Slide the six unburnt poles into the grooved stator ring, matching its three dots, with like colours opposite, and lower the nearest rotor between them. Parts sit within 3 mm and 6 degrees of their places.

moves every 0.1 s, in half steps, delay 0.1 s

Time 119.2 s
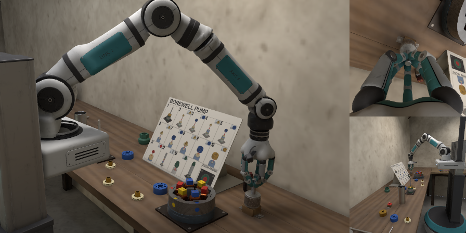C516 R568632516500600500484500599010t500487646i513496647m508511647r493510647l489496646e490505501

R500454500t500513492i482506488m489485488r511486489l516505489
R498452500t500514491i480507486m488483486r512484487l518506487
R498462498t500515491i479508486m487482486r513483487l519506487
hold
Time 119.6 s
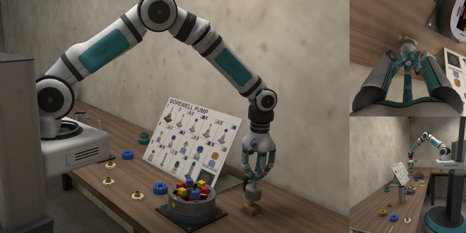C516 R568624516500600500484500599009t500488646i513496647m508511646r493510646l489496646e487501500

Rl519506487
Rr513483486
R496492501
R486470498
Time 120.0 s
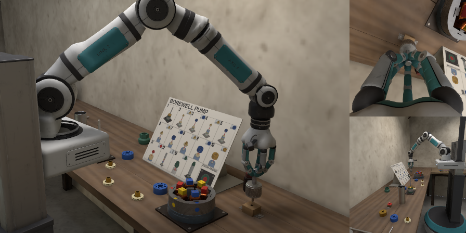C516 R568623516500600500484500599009t500488646i513496647m508511647r493510647l489496646e487501500

R471446498
R449430497
R429426495
R408432494
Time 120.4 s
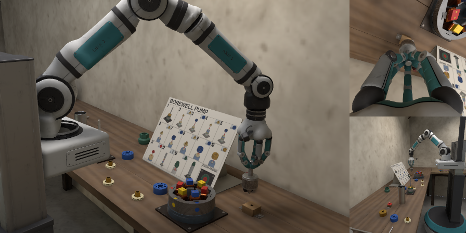C516 R561612515500600501484500599009t500488646i513496647m508511647r493510646l489496646e476490499

R392444494
R380464493
R378482492
R390500492
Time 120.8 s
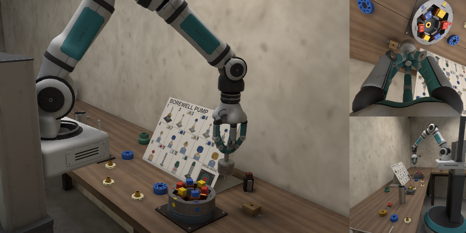C516 R538602514501600501484500599009t500488646i513496647m508511647r493510646l489496646e456477496

R408512494
R435522496502500502500
R457532497
R478542499500500502500
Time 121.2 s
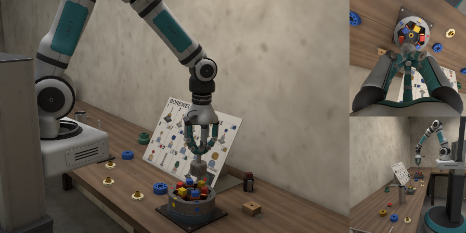C516 R520606513500600501485499599009t500488646i513496647m508511647r493510646l489496646e449474495

R490546499
R498542498
R500532498
R500518500
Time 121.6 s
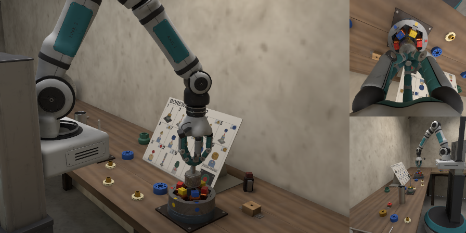C516 R518616513499600501484499599009t500488646i513496647m508511647r493510646l489496646e455476496

R500504500
hold
Rm488481486r513484487l519505487
hold
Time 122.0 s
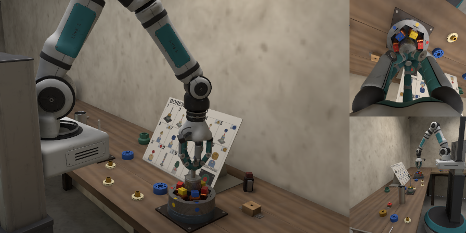C516 R518617513500600501484499599009t500488646i513496647m508511647r493510646l489496646e455477497

hold
hold
hold
R498502500
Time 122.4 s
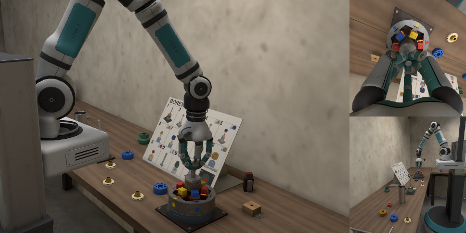C516 R518617513500600501484499599009t500488646i513496647m508511647r493510647l489496646e455477497

R498508500500500502500
R498512500
R500512498
R500510498
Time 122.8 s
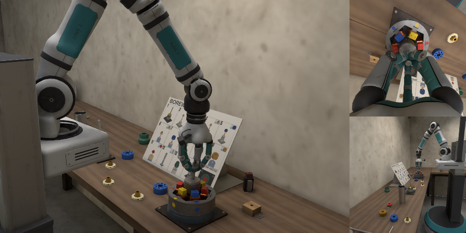C516 R518620513499600501484499599009t500488646i513496647m508511647r493510647l489496646e458478497

R498510500
R498512500
R500512500
Rt501514491i479509485m487481485
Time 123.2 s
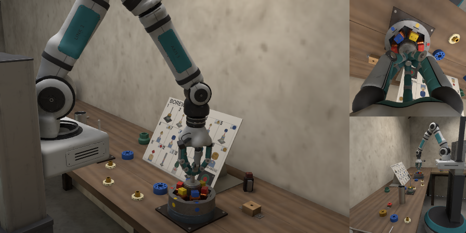C516 R518622513499600501484499599009t500488646i513496647m508511647r493510646l489496646e459479498

hold
hold
R498508498
R498518498
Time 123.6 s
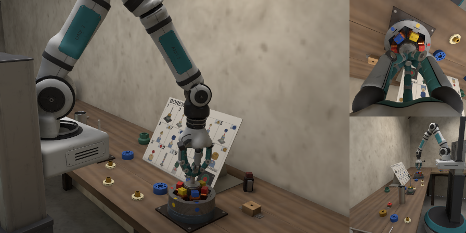C516 R518623513499600501484499599009t500488646i513496647m508511647r493510646l489496646e460479498

R498524500
R500524500
R500524500
R500520498
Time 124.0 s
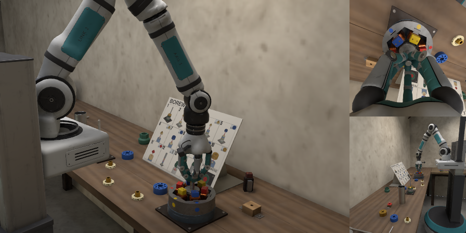C516 R518629513499600501485499599009t500488646i513496647m508511647r493510646l489496646e465482499

R498512500
hold
hold
R500500498
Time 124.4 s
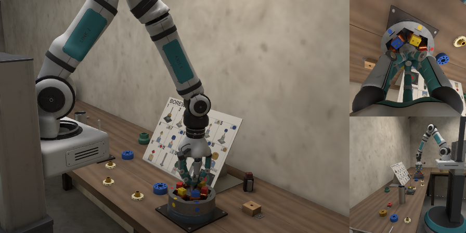C516 R518630513499600501485499599009t500488646i513496647m508511647r493510646l489496646e466482499

R500504498t501511494i484507490m490485490r510488491l514504491
Rt500504498i494503497m497495497r504496497l505501497
R500502500t500499500i501500500m500501500r499500500l499500500
R500502500
Rt500499500m500500499r500501500
Ri500500499m500500499r500501499l499500499
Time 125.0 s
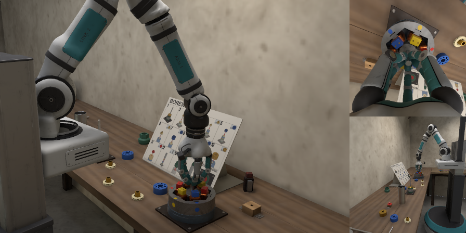C516 R518630513499600501485499599013t500486647i515495647m509512647r492511647l488496647e466482499

Rt500497499i502499499m502502499r499502499l497499499
Rt500493500i506498500m504505500r495507500l492497500
R498498500t500490500i510497500m506508500r494509500l490497501
R498492500t500489500i511497500m506509500r493509500l489496501
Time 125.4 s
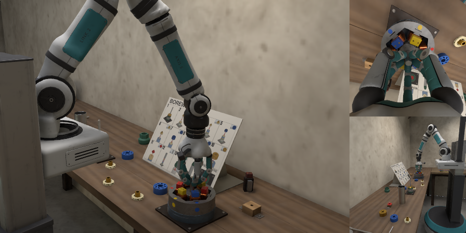C516 R518630513499600501485499599026t500479646i520493647m513517646r488517646l481494646e466482499

R498482498t500489500i510497500m506509500r493509500l489497501
R500470498t500492500i508498500m505507500r494507500l491497500
R500456498
R500442500501500496500l497499500
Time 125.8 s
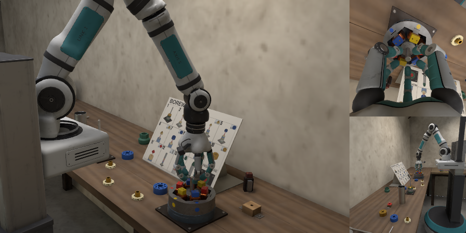C516 R518624513499600501485499599048t500468646i530491647m519526646r481525646l470490646e461479498

R498432500502500488500
R496430499505500479500
R496436499507500473500
R498450498506500471500
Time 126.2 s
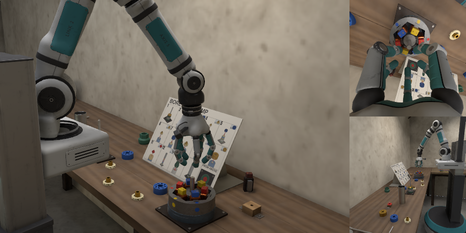C516 R518609513513599505484497599049t500467646i531490647m519526646r481526646l469490646e444472494

R498464498505500475500
R498478498504500481500
R498488500502500488500
R500496500
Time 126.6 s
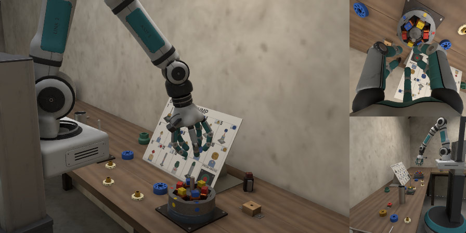C516 R518603513527596507484497599049t500467646i531490647m519526646r481526646l469490646e433470491

hold
hold
hold
hold
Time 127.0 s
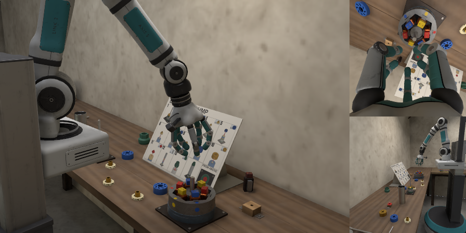C516 R518603513528596507484497599049t500467646i531490647m519526646r481526646l469490646e433470491

hold
hold
hold
hold
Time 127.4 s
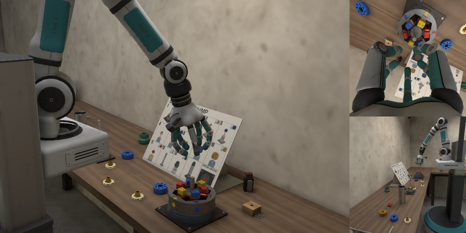C516 R518603513528596507484497599049t500467646i531490647m519526646r481526646l469490646e433470491

done
